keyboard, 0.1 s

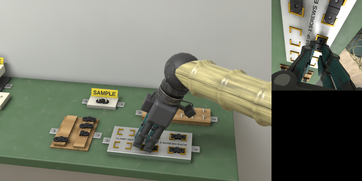R 27 692 844, -37 93 5, -15 -1 -99, 17. Camera 1533, 0 54 84, 100 0 0

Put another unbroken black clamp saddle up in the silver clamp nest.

> z15
